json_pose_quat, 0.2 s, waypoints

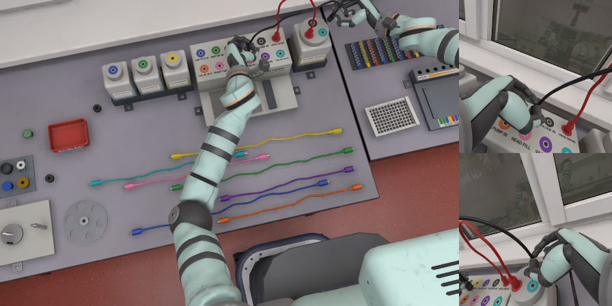R 704 -159 918, 17 89 -42, 98 -18 0, 0, tips 14 31 90, 17 46 92, 6 38 53. L 699 43 872, 53 -71 -47, -79 -61 3, 0, tips 14 -32 90, 16 -45 92, 6 -38 52. Base. Camera 190 215 1801, 25 -6 -97, -22 -98 0
{"right": {"position": [0.704, -0.159, 0.918], "rotation": [0.344, -0.650, -0.538, -0.412], "gripper": 0.000, "thumb": [0.014, 0.031, 0.090], "index": [0.017, 0.046, 0.092], "middle": [0.006, 0.038, 0.053]}, "left": {"position": [0.699, 0.043, 0.872], "rotation": [0.238, 0.772, -0.372, 0.458], "gripper": 0.000, "thumb": [0.014, -0.032, 0.090], "index": [0.016, -0.045, 0.092], "middle": [0.006, -0.038, 0.052]}, "base": [0.000, 0.000, 0.000]}

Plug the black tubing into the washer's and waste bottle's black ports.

{"right": {"position": [0.720, -0.140, 0.915], "rotation": [0.347, -0.658, -0.536, -0.399], "thumb": [0.016, 0.040, 0.086], "index": [0.017, 0.038, 0.087]}, "left": {"position": [0.717, 0.016, 0.866], "rotation": [0.236, 0.772, -0.366, 0.462], "thumb": [0.016, -0.041, 0.086], "index": [0.017, -0.037, 0.086]}, "base": [0.000, 0.001, 0.000]}
